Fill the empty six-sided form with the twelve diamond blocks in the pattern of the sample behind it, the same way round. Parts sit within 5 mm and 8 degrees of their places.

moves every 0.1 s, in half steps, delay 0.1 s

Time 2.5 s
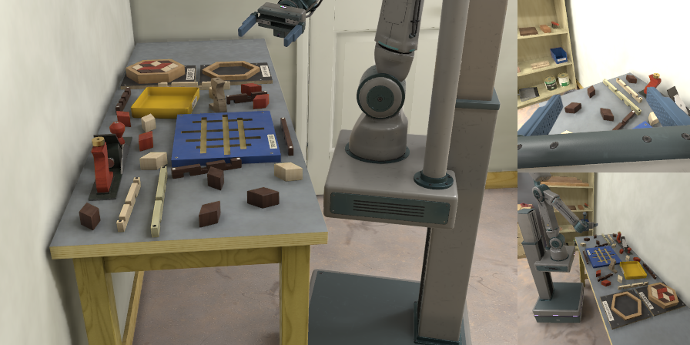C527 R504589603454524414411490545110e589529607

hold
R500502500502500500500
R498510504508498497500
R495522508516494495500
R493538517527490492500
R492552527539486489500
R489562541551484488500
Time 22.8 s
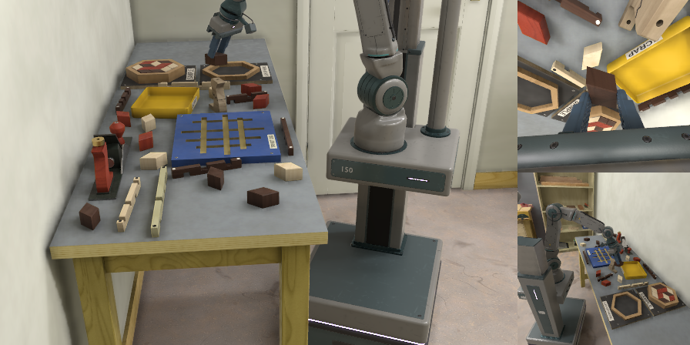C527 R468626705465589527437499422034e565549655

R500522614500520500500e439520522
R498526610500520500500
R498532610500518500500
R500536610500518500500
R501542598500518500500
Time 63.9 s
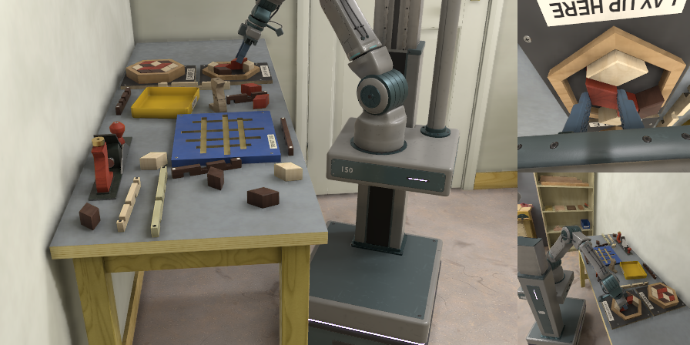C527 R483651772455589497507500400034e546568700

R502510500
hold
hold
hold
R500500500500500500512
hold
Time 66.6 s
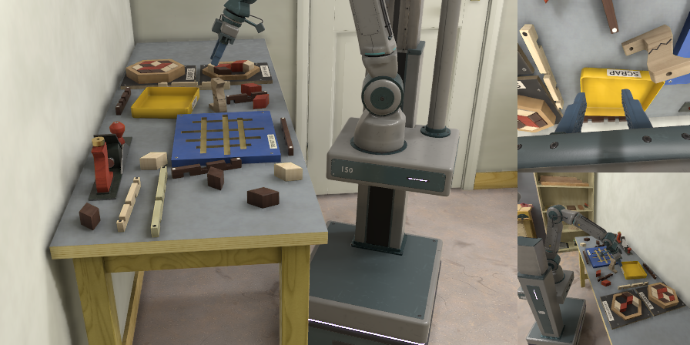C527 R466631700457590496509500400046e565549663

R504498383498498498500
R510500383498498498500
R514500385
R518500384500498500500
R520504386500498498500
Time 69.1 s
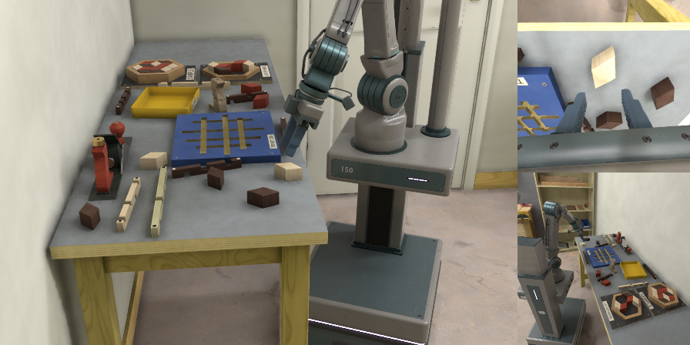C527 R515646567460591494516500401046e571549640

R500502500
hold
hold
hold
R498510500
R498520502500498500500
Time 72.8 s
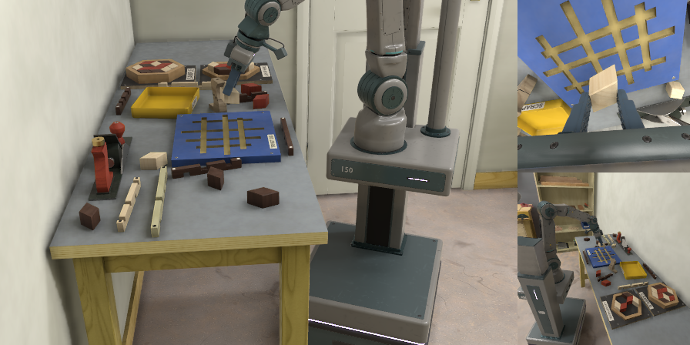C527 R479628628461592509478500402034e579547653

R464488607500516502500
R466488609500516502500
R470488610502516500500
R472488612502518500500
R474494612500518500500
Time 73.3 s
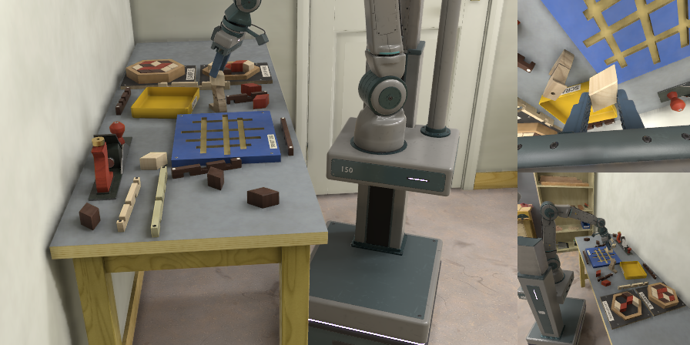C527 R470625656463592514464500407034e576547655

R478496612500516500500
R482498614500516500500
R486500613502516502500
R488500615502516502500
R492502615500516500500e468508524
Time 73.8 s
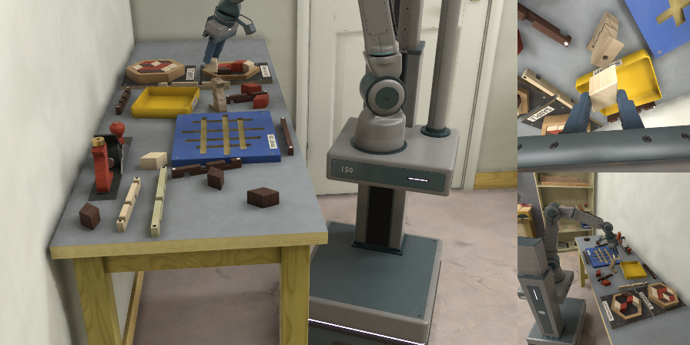C527 R465625686465591520451500413034e569548657

R494506615500516500500
R498510614500516500500
R502514612500516500500
R504516614500516500500
R508516614502516500500
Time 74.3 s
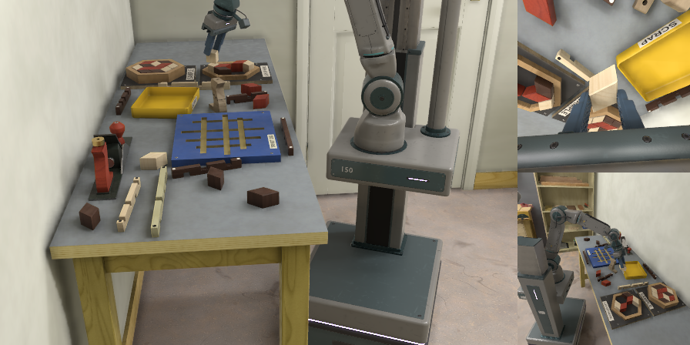C527 R464627716468592524438500421034e560550664

R512514613502516500500
R514514613500516502500
R516516613500518502500
R520518611500518500500
R522518609502516500500e474524552
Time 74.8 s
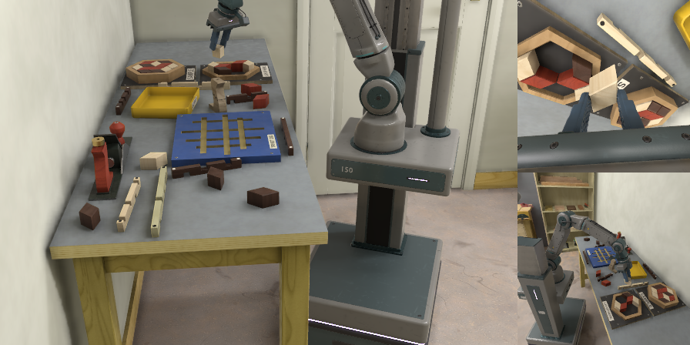C527 R467631745472592529427499431034e550555673

R526522610502516500500
R528524608500516500500
R525528594500514500500
R522530579500512500500
R516528549502508500500
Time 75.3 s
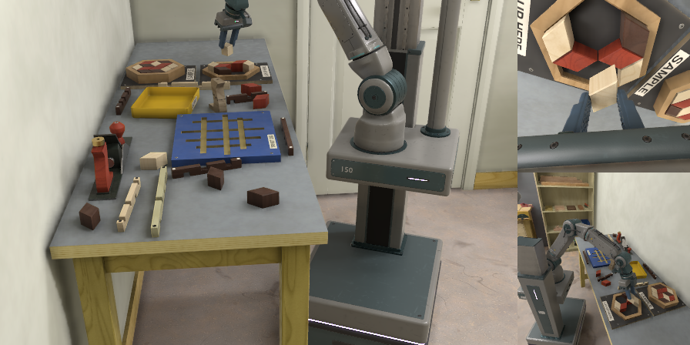C527 R473638772477592532419500442034e543563687

R508524524
R502514506500502502500
hold
R500500500500500500500
hold
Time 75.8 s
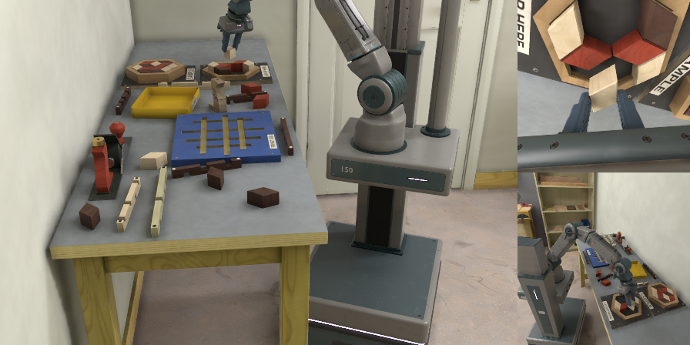C527 R475642777477592533417499444034e541566691

R500500500
R502502500
R502506500
R502508498
R502510498500500498500
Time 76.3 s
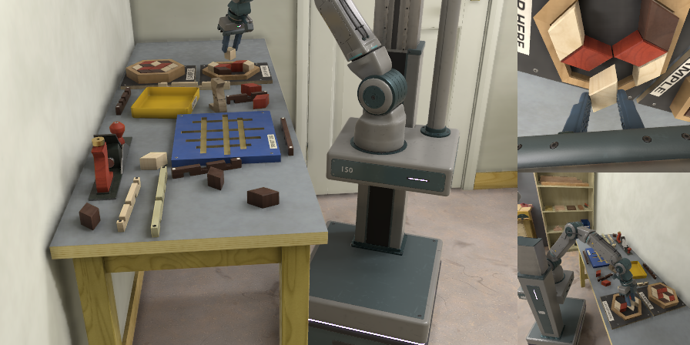C527 R475643777477592533417500444034e541566691

R502512498
R500516500
R500518500
R500518500
R502520500
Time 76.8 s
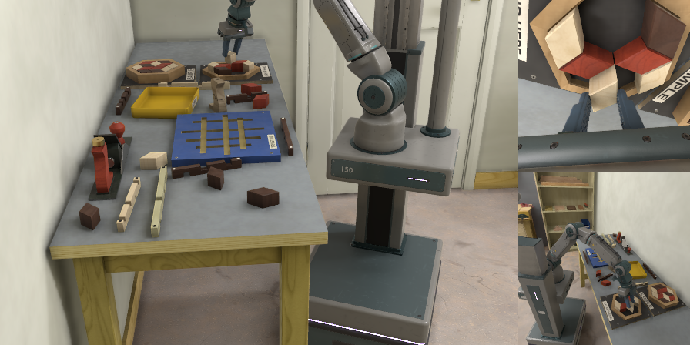C527 R475647777478592533417501444034e540566691

R502520500
R500520500
R500520500
R500516500
R500510500
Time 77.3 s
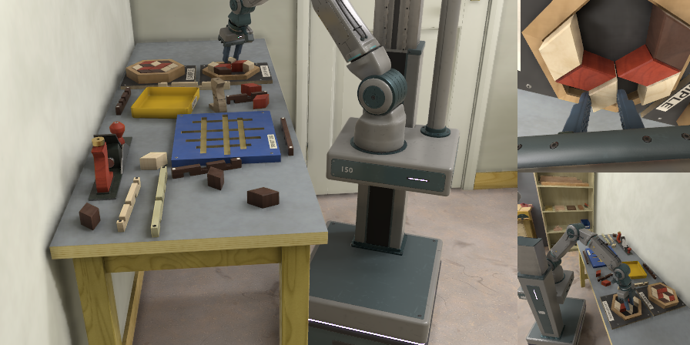C527 R475652777478592533417501444034e539568692

hold
hold
hold
R500500500500500500511
hold
hold
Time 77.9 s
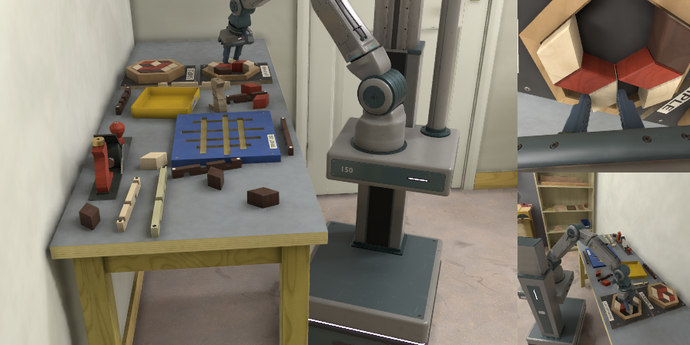C527 R475653777478592533417501444044e538568692

hold
R500492500
R500482500
R503468490
R508454473502496500500
R516452445502494500500
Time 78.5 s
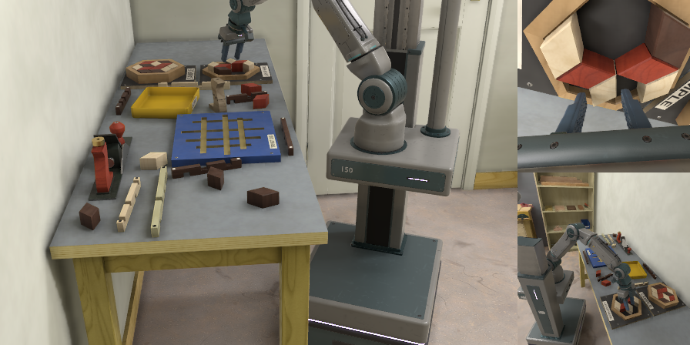C527 R475649776478592533417501444045e539567691

R524462416500492500500
R531478398500492500500
R532488391500492500500
R532494391500492500500
R532498391500492500500
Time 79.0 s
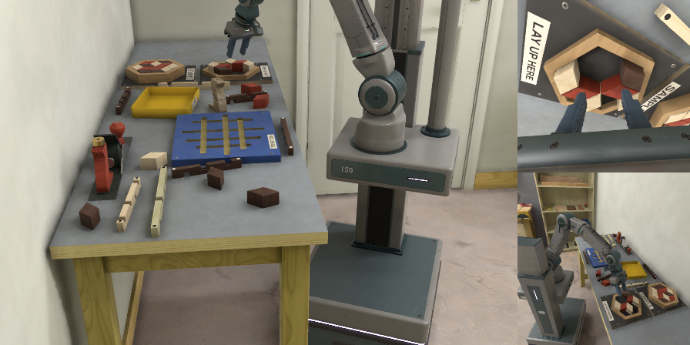C527 R482641755475591533421501439045e552555676

R534500389498492500500
R534504389498492500500
R531510398500492500500
R527516408500492500500
R519522432
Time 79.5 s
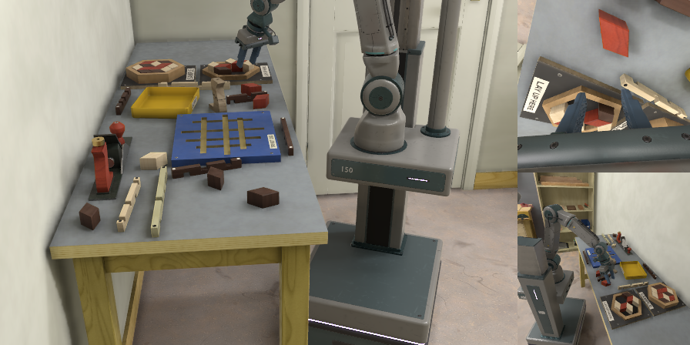C527 R491642727472591531426500433045e570548664

R511524463498496500500
R503520484
R502510496
hold
hold
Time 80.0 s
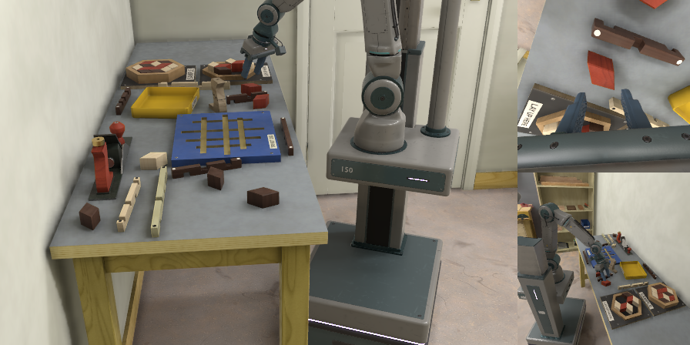C527 R494647717471591529428500431045e575547662

hold
R500510500500500498500
R500522500
R500534500
R500538500
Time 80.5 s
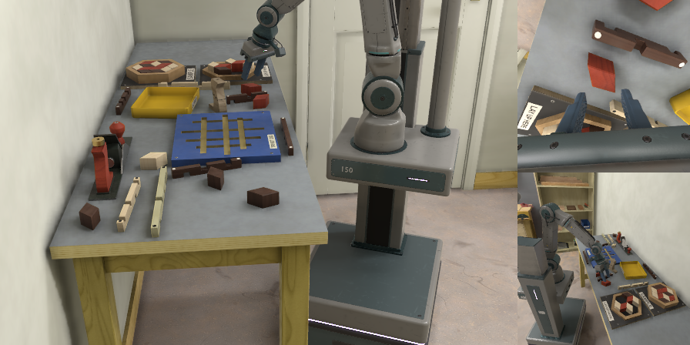C527 R494649717472591529428500431045e573547662

R502534500
R500524500
R500512500
hold
hold
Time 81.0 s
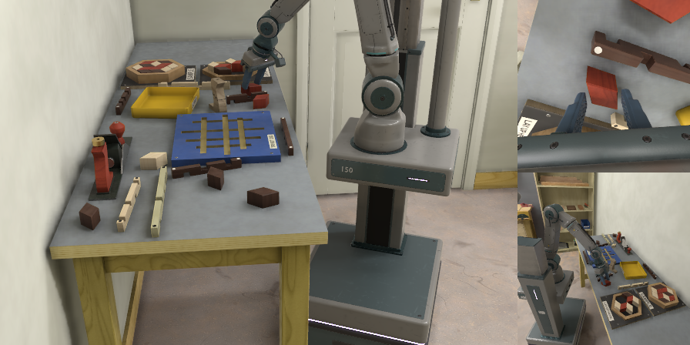C527 R494656717472591529428500431045e568548663

hold
R500500500500500500486
hold
hold
hold
R500494500
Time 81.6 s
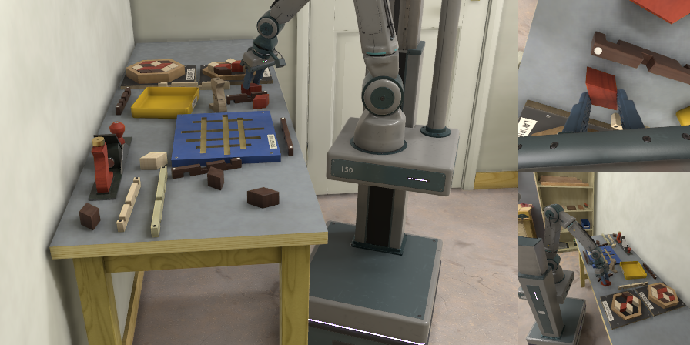C527 R494656717472591529428500431034e568548663

R500482500500500500496
R498462502500496500500
R495440510500486500500
R486428531500476500500
R474430558500468500500
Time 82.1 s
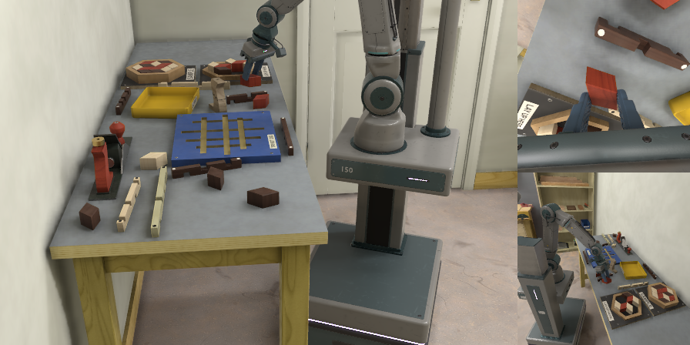C527 R493647719470591527433500426034e573547662

R464444581500466500500
R459462595500464500500
R457476603502462500500e438522561
R455488605502462500500e439530575
R457496605500464502500
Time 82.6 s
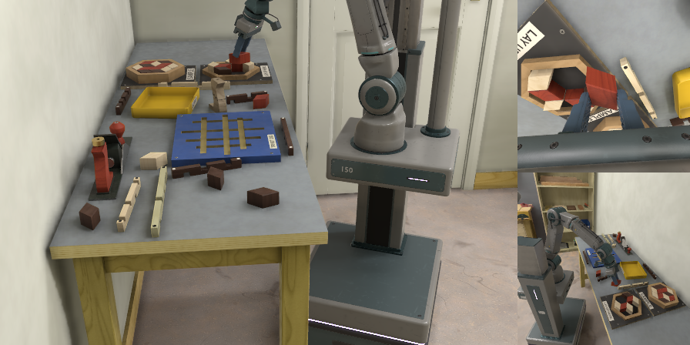C527 R484636738464592518456500410034e563550671

R457502603500464502500
R457504603502464502500
R457506603502462502500
R461512599500464502500
R464520589500470502500
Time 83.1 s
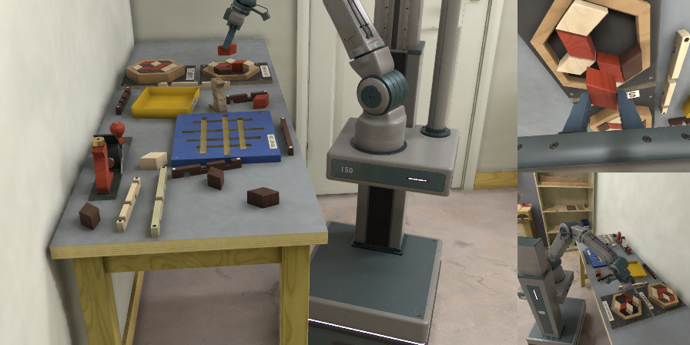C527 R472636768460592504492500400034e548563694

R473524564502478502500
R484524535502486500500
R495518512
hold
R500502500500500502500
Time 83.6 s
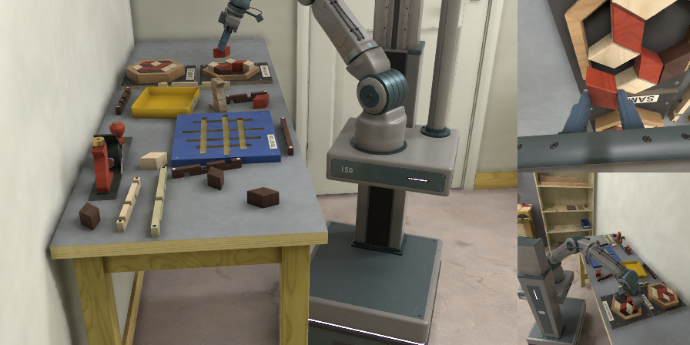C527 R467642780460592498506500400034e541578710

hold
hold
R500502500
R500506500
R500508500
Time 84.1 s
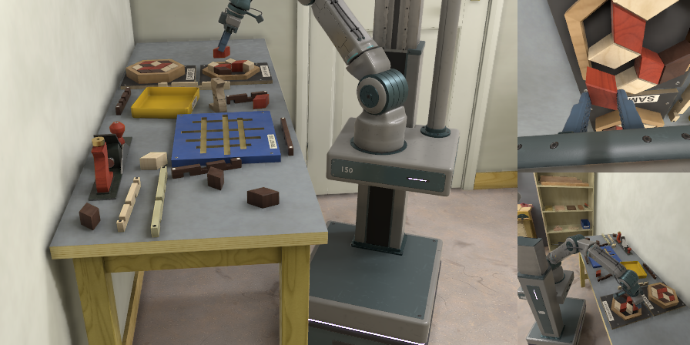C527 R467643780459591498506500400034e541578710

R500508500
R500512500
R500516500
R500518500
R500518500
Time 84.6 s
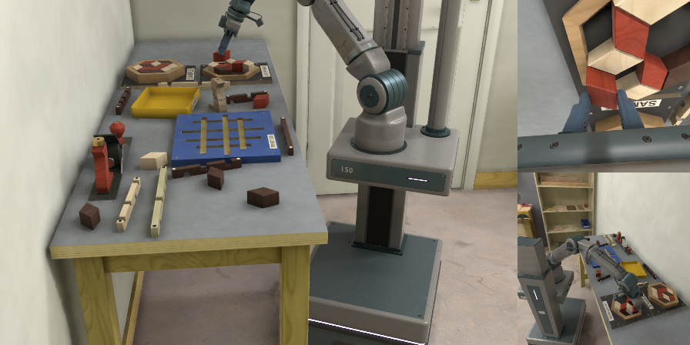C527 R467646780459591498506500400034e540578710

R500520500
R500520500
R500518500
R502518500
R502516500
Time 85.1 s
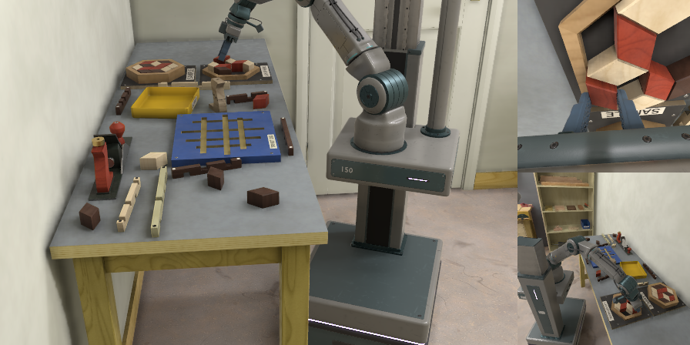C527 R467651780459591498506500400034e540579711

R500510500
R500504500
hold
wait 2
R500500500498500500512
hold
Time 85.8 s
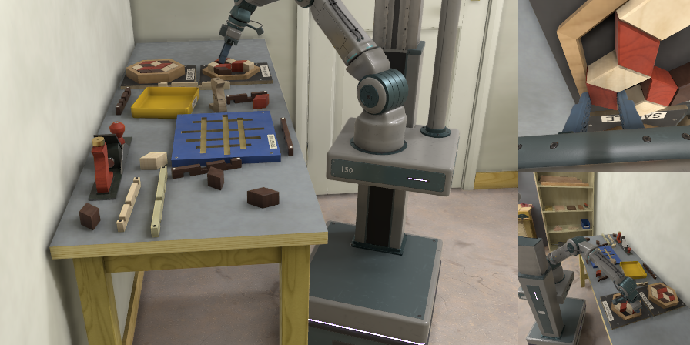C527 R467653780459591498506500400034e540580711

hold
hold
R500494498
R500484500
R499466488500498500500
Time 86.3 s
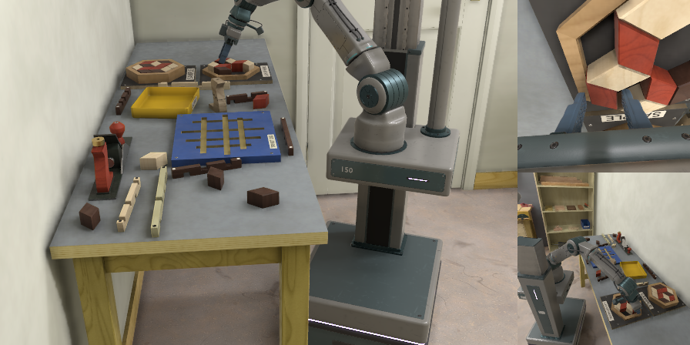C527 R467653780459591497506500400046e540580712

R500452470
R500446440502496500500
R500452414500496500500
R498462394500494500500
R500472386500494500500
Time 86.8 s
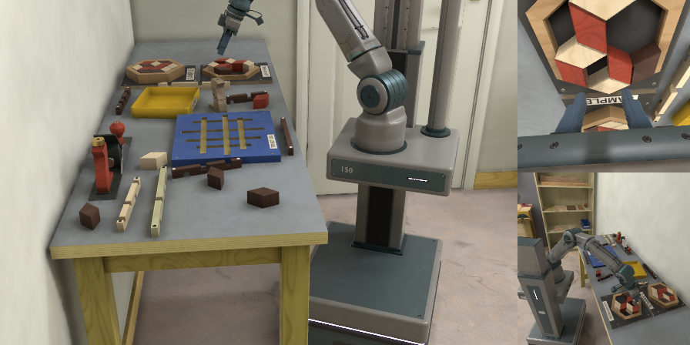C527 R467642769459591496509500400046e543571703

R502478384500494500500
R502482384
R502484384498496498500
R503484381500494498500
R506484383500494500500
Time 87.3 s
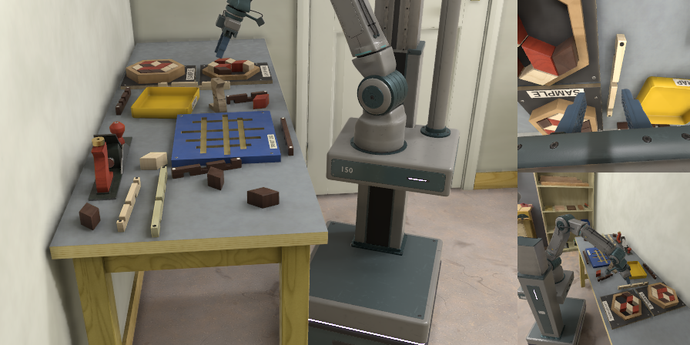C527 R467636736459591494513500401046e552557684

R506484383500494500500
R506484383498494500500
R506486383498494500500
R508486383500494500500
R508488383500494500500
